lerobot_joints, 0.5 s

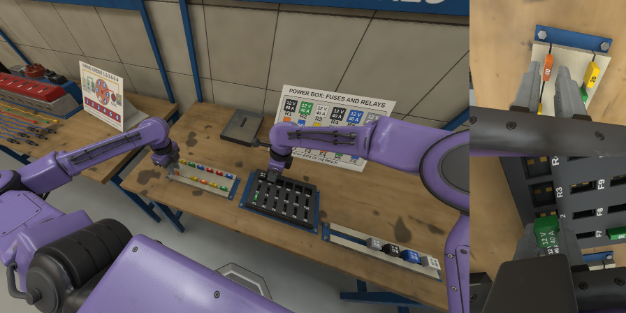R joints 124 -7 40 82 -20 -62 159, 499 29 81, 0 0 -100, -100 -4 0, 27. L joints 138 96 34 121 -66 -103 -29, 387 412 59, 0 0 -100, 100 4 0, 22. Torso joints 732. Base. Head 22 51. Camera 120 30 623, 58 24 -78, 38 -92 0
{"right_j1.pos": 124.1, "right_j2.pos": -7.1, "right_j3.pos": 40.3, "right_j4.pos": 82.1, "right_j5.pos": -19.9, "right_j6.pos": -62.5, "right_j7.pos": 158.8, "right_grip.pos": 29, "left_j1.pos": 137.8, "left_j2.pos": 96.5, "left_j3.pos": 34.2, "left_j4.pos": 120.6, "left_j5.pos": -66.2, "left_j6.pos": -103.1, "left_j7.pos": -28.7, "left_grip.pos": 23, "t1.pos": 732.4, "forward.pos": 0.0, "left.pos": 0.0, "turn_left.pos": 0.0, "pan.pos": 22.5, "tilt.pos": 50.9}

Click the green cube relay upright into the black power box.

{"right_j1.pos": 120.4, "right_j2.pos": -9.0, "right_j3.pos": 38.3, "right_j4.pos": 80.4, "right_j5.pos": -21.5, "right_j6.pos": -59.2, "right_j7.pos": 157.4, "right_grip.pos": 0, "left_j1.pos": 137.7, "left_j2.pos": 95.5, "left_j3.pos": 33.6, "left_j4.pos": 120.1, "left_j5.pos": -66.3, "left_j6.pos": -102.0, "left_j7.pos": -29.1, "left_grip.pos": 23, "t1.pos": 732.2, "forward.pos": 0.0, "left.pos": 0.0, "turn_left.pos": 0.0, "pan.pos": 22.4, "tilt.pos": 50.9}
